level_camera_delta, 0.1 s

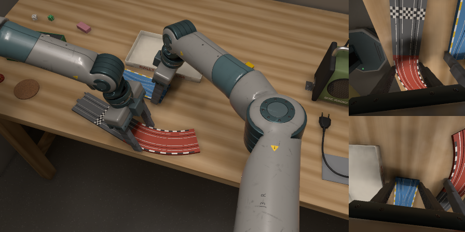R -53 829 618, -23 97 10, -40 0 -92, 75. L -100 831 458, 24 97 -9, 38 -1 93, 75. Camera 847, -1 85 53, 100 1 0

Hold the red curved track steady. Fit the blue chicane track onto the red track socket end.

R506474497500500500487 L500500500500500500487
